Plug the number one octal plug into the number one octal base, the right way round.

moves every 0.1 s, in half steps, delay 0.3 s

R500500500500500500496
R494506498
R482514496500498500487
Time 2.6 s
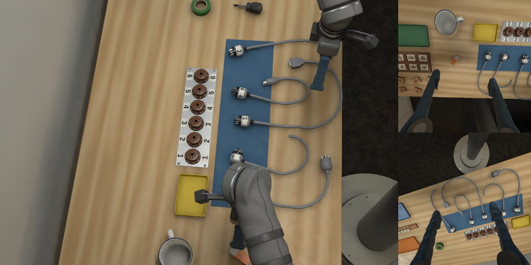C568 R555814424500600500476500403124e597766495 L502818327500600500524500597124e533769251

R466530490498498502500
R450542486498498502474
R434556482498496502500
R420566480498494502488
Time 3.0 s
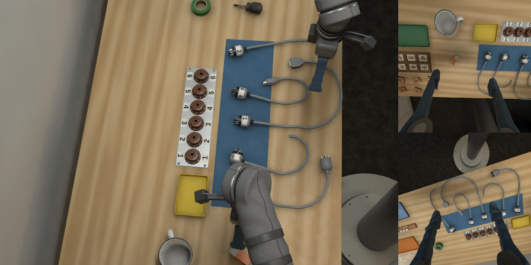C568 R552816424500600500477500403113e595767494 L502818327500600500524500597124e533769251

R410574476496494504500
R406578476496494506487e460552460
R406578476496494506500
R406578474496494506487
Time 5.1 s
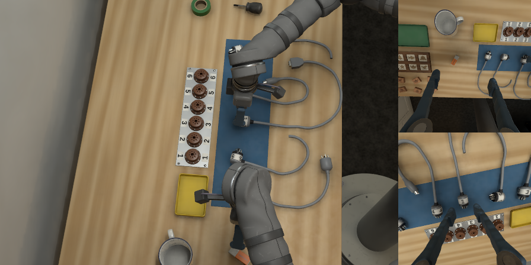C568 R504859411495600493487493401047e573789466 L502818327500600500524500597124e533769251

R498540498
R500534498
R500520498
R500510500
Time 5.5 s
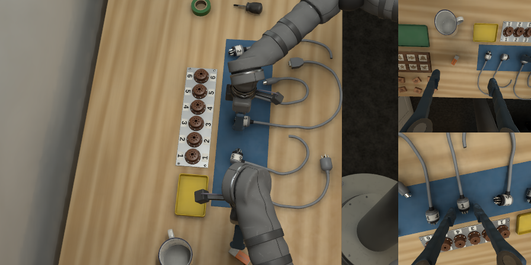C568 R503868410495600493487493401047e573794464 L502818327500600500524500597124e533769251

hold
R500500500498498500460
R500500500498498500460
R500500500500500500460
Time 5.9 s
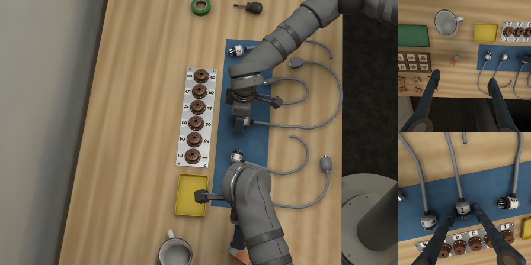C568 R503872410495600493487493401047e573796464 L502818327500600500524500597124e533769251

hold
hold
R500500500500500500462
hold
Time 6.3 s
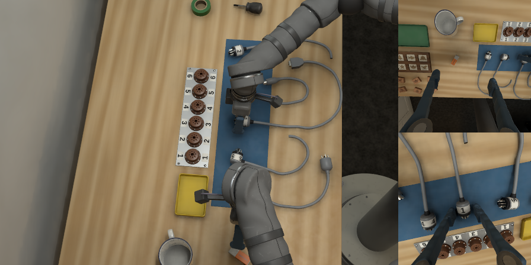C568 R503872410495600493487492401038e573796464 L502818327500600500524500597124e533769251

hold
R500498500
R500486500
R500470500e500490504
R498444502500504498500
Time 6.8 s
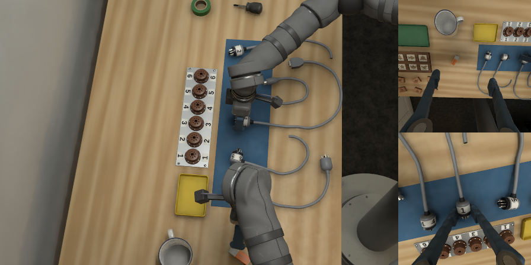C568 R503872410495600493487492401030e573796464 L502818327500600500524500597124e533769251

R498424504500508494500
R496412506500518488500
R498414508500528480500
R496416508500534476500
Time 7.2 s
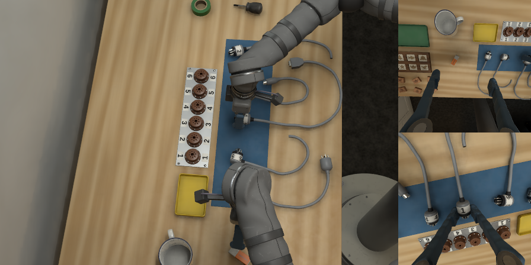C568 R503863411495600493485492401030e573791465 L502818327500600500524500597124e533769251

R496420510500536474500 L500500502502500500497
R496426510498536476500 L502496512508496500500
R496434510498538478500 L504492522516492502491
R496442508496538480500e486472474 L508488536526488502500
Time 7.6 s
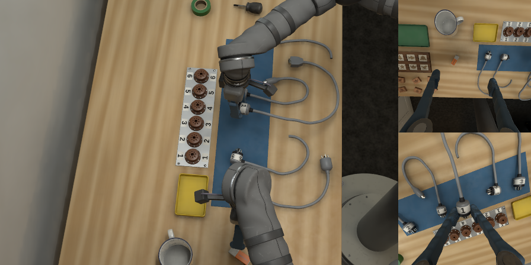C568 R502848412507599492466495406030e569781461 L502818327500600500524500597124e533769251

R496448508496538480500 L510486546532484504494
R496458506494538480500 L510482554538482504500
R496464508494538482500 L510480558540480504494
R496470508494540484500 L510478558542480504500
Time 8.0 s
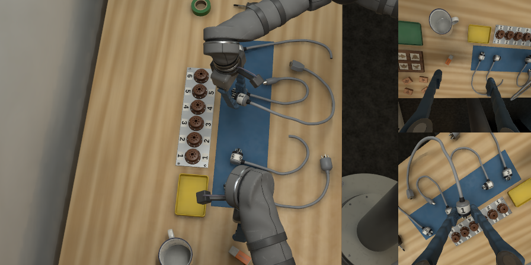C568 R501837414517598487445499417030e566775457 L504817333498599513518487598109e535770249

R496474506492540484500 L510480558544480504494
R496478506492540484500 L510478558544480504500
R496482506492540484500 L510478558542480504495
R496486508492540486500 L510478558542480504500
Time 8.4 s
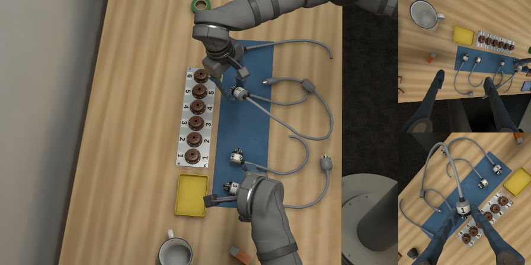C568 R501831415524594477424503435030e565772455 L506813345492591540505460592097e540773244

R496488508490540486500 L510478558542480504494
R496488508490542486500 L510478556544480504500
R494488506490542486500 L510478556544480506494
R494486506490542488500 L510478556544480506500
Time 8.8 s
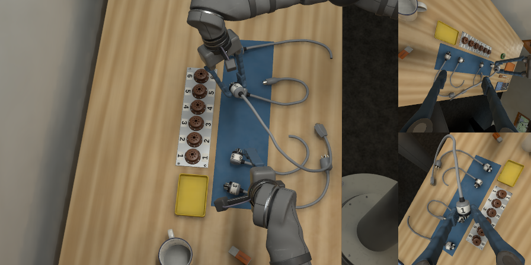C568 R500828416525591467412507453030e565773455 L507809354485580557496441581086e545775239

R494488506490540488500 L510478556542480504494
R494488508490540488500 L510476556542480504500
R494488506490542486500e514528526 L510476556542480504494
R494488508490542486500 L510476556542480504500
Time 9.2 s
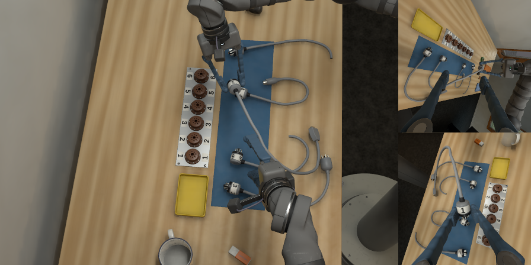C568 R499826418521587455403513480030e567775459 L509805365473560575488420559074e548776236

R496490506490542486500 L510480558542480504492
R494488508490540488500 L504488564542482506500
R494488506490540488500 L500500572540482506500
R492490508490536490500 L486522582534484504500e472638576
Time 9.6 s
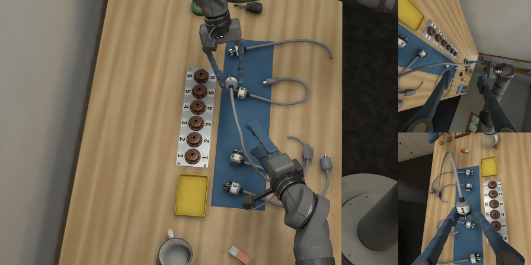C568 R498824419516583446402520501030e570780463 L510801374463542583484409539060e547782238

R494492506492530490500 L474546586526488504500e486666594
R498494504494518494500 L464564580514492502500e504660594
L462570568e510626582
R500500500498502500500 L468558552e508580560
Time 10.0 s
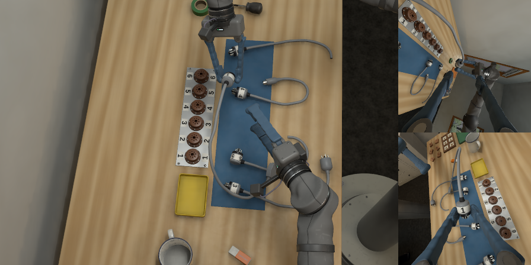C568 R497822420508579439406527522030e573784468 L509804388455523586484403517060e542803250

L478544536e504544540
L488524520e500520522
R500498500 Le500508508
hold
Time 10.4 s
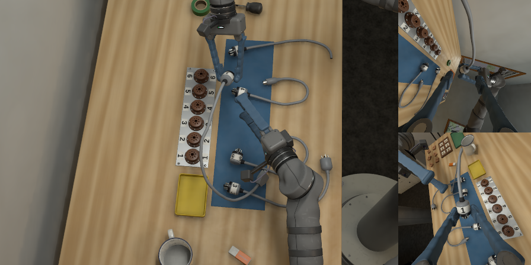C568 R497822420507578438408528525030e574785469 L503815399453521586484402515060e544820262

hold
hold
hold
L498496504492500502500
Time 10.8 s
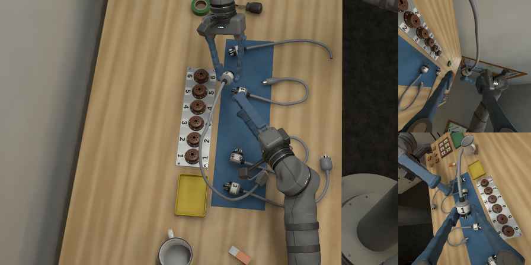C568 R497822420507578438408528525030e574785469 L503816400453521586484402515060e544821263

L498492510484502506503
L496488518472506508503
L494486522466508510500
L492484524460508510500
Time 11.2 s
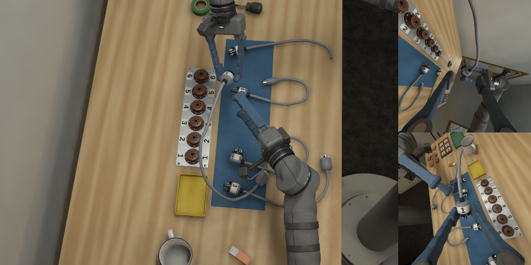C568 R497822420507578438407528525030e574785469 L502816400453524585485403519060e541820264

L492484524458508512505e434430552
L492484524458508512500
L490488526460508510500
L482502538466506508500
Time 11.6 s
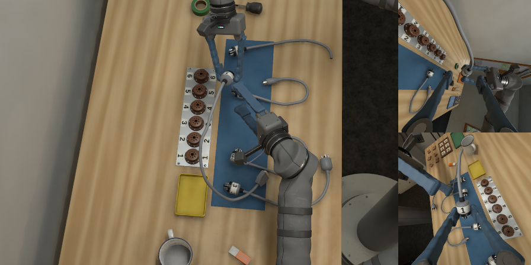C568 R497822420507578438407528525030e574785469 L501813405455539580493409541065e530809272

L472518550474504506496
L468530554
L470532548494500502490
L476528538
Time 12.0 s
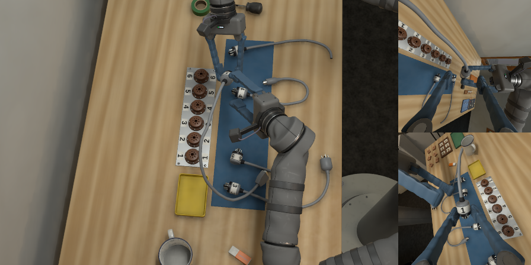C568 R497822420507578438407528525030e574785469 L498813411455553572501419559065e522801284

L482522530
L488514518
hold
hold
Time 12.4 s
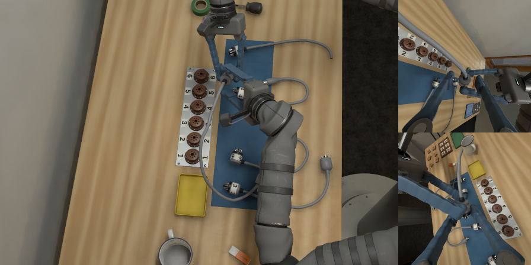C568 R497822420507578438407528525030e574785469 L494818419455554571501421562055e521803292

L500500500500500500460
L500500500500500500460
L500500500500500500460
hold
hold
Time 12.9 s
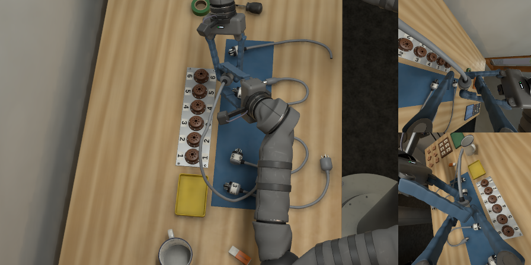C568 R497822420507578438407528525030e574785469 L493819420454554570501421562055e521804293

L500500500500500500461
hold
hold
R500500500500500500516
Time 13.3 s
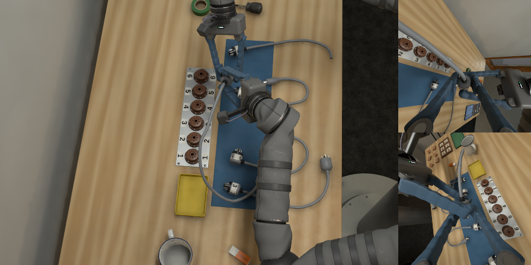C568 R497822420507578438407528525030e574785469 L493819420454554571501421561030e521804293

hold
hold
hold
R500498502
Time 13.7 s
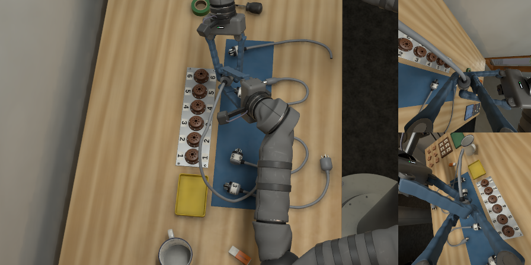C568 R497822420507578438407528525035e574785469 L493819420454554571501421561030e521804293

R500490508
R498478518
R496460532
R496446542
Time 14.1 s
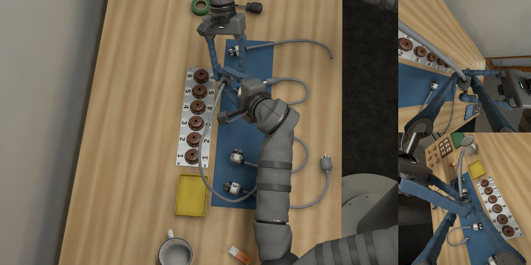C568 R497821420507578438408528525046e574785469 L493819420454554571501421561030e521804293

R494436550 L494504492494500502500
R494434552 L488512482488498504500
R494444544 L476524468476496508500
R496458532 L468534456468494512500
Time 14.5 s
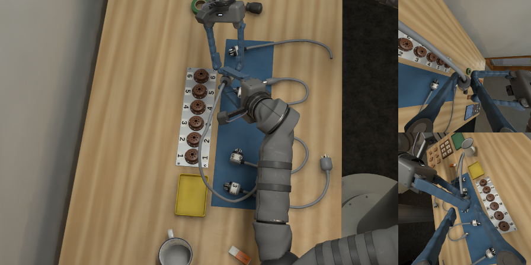C568 R496813427507578438407528525046e573777470 L493819420454554570501421562030e521804293

R498478518 L462538448462492514500e488470506
L458540444458490514500
L458542444456490514500
L458542444456492514500
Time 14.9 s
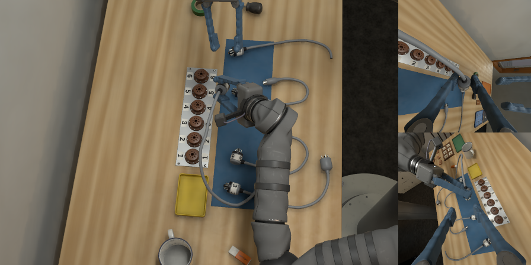C568 R495804434507578438407528525046e572769469 L487825413448562559504433574030e520801292

L460542442458492514500
L458540442458492516500
L458540442458490516500
L458540444458490516500
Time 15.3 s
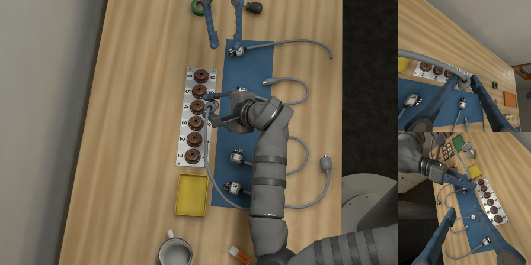C568 R495804434507578438408528525046e572769468 L480832403440570539505455589030e519797294

L460538444458490514500e494492524
L460540444458492514500
L466548452464492512500
L472560460470494510500
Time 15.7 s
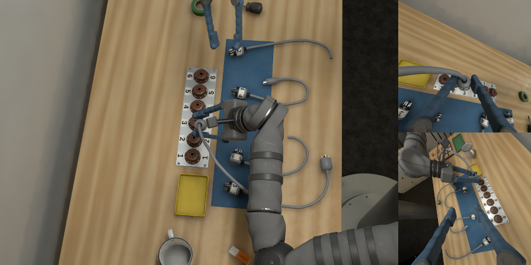C568 R495804434507578438407528525046e572769468 L472840392431570517504479598030e518797297

L484568476482496506500
L492570488490498504500
L498560496e508522506
L500548498
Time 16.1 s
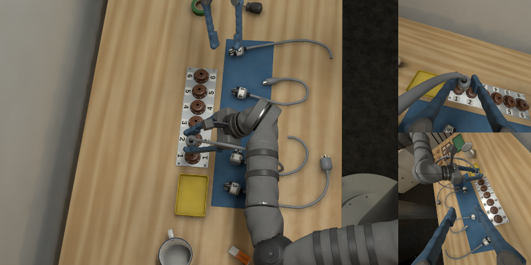C568 R495804434507578438407528525046e572769468 L467850385426567501500499600030e518799301

L502528500
hold
hold
hold
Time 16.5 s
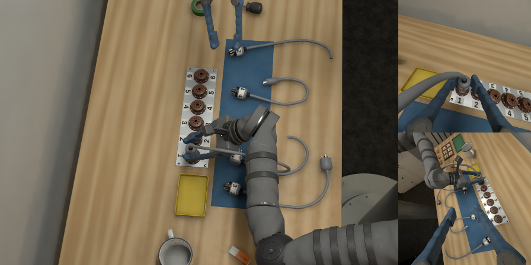C568 R495804434507578438407528525046e572769468 L466859384425567500500500600030e520803302

hold
hold
hold
hold
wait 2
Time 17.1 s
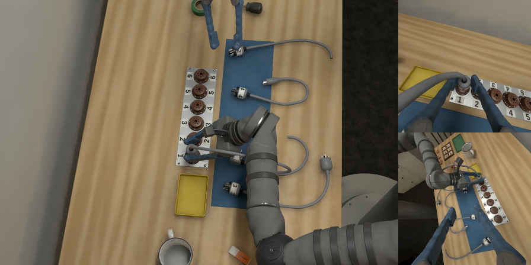C568 R495804434507578438407528525046e572769468 L466859384425567500500500600030e520803302

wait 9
L500502502494500500500
L498502502488502498500
L498504502486502498500
L498504502488500498500
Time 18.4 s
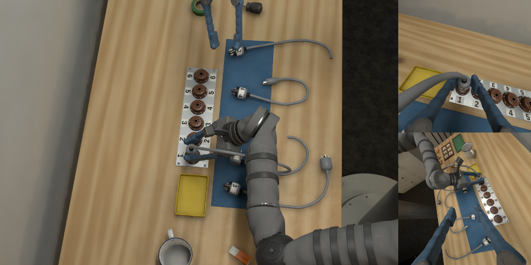C568 R495804434507578438407528525046e572769468 L466859384425567500500501600030e520803302

L500508500
L500508502
L502512500500500500500
L500512500
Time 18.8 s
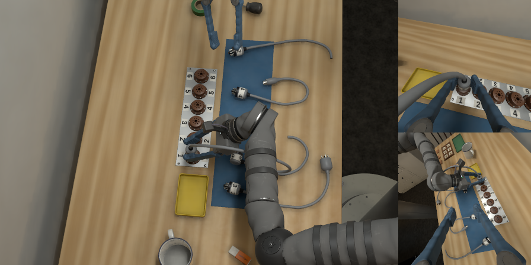C568 R495804434507578438407528525046e572769468 L466860385426567495501508600030e520803306

L500516500
L500518500
R500500500
L500510500
